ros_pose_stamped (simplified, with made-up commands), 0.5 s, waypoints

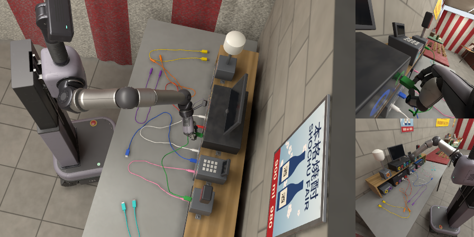R 583 -349 225, 43 -24 -87, -42 -91 4, 6, tips 11 24 91, 15 48 94, 5 38 53, -9 36 47. Base. Camera 254 -946 1816, 15 40 -91, 98 -21 7
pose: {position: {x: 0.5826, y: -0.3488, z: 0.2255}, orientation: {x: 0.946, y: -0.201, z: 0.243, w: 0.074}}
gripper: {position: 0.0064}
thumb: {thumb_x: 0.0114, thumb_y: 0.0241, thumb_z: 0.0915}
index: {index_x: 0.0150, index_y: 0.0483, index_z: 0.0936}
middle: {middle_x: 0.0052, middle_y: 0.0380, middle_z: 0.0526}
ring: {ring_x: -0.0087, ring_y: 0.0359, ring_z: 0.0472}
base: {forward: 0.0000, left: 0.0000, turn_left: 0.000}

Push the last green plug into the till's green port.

pose: {position: {x: 0.5920, y: -0.3512, z: 0.2259}, orientation: {x: 0.946, y: -0.201, z: 0.245, w: 0.074}}
gripper: {position: 0.0000}
thumb: {thumb_x: 0.0167, thumb_y: 0.0377, thumb_z: 0.0826}
index: {index_x: 0.0193, index_y: 0.0302, index_z: 0.0805}
middle: {middle_x: 0.0052, middle_y: 0.0373, middle_z: 0.0533}
ring: {ring_x: -0.0087, ring_y: 0.0359, ring_z: 0.0471}
base: {forward: 0.0001, left: 0.0000, turn_left: 0.000}
